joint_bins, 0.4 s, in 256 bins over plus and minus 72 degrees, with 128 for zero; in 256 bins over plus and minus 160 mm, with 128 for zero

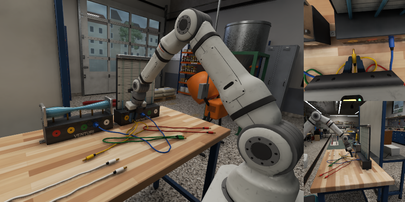R joints 15 38 98 0 25 -4, 673 -163 906, 32 -9 -94, -19 -98 2, 12. Torso joints 490. Camera 93 450 1237, 57 -78 -25, -80 -60 6

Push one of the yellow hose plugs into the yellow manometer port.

128 131 122 128 131 128 1 128
